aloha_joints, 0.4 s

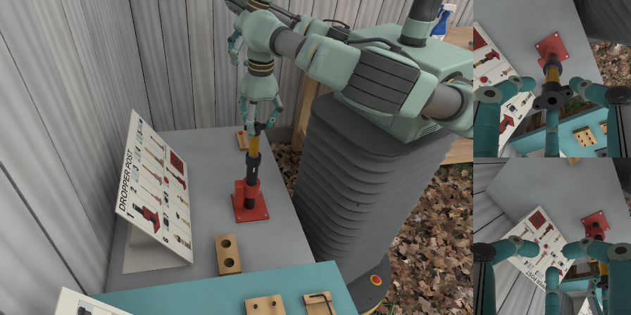R joints 113 63 -70 134 -127 143 101, 355 -303 410, 29 -8 -95, -9 99 -10, 31, tips 0 -26 133, 20 11 133, -20 12 132. L joints 113 -1 -94 90 -100 104 -143, 415 -98 335, 0 0 -100, -94 33 0, 50, tips 0 33 147, 29 -16 147, -29 -17 146. Torso joints 337. Base. Camera 797 452 799, -38 -65 -66, -87 49 3
[1.968, -0.013, -1.637, 1.566, -1.748, 1.818, -2.493, 0.36, 0.000, 0.033, 0.147, 0.029, -0.016, 0.147, -0.029, -0.017, 0.146, 1.973, 1.098, -1.221, 2.336, -2.220, 2.491, 1.769, 0.22, 0.000, -0.026, 0.133, 0.020, 0.011, 0.133, -0.020, 0.012, 0.132, 0.337, 0.000, 0.000, 0.000]

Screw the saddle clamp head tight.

[1.999, -0.012, -1.627, 1.548, -1.728, 1.843, -2.519, 0.35, 0.000, 0.031, 0.146, 0.029, -0.017, 0.146, -0.028, -0.016, 0.146, 1.923, 1.138, -1.215, 2.362, -2.208, 2.461, 1.776, 0.20, 0.000, -0.023, 0.133, 0.019, 0.012, 0.133, -0.019, 0.012, 0.132, 0.337, 0.000, 0.000, 0.000]
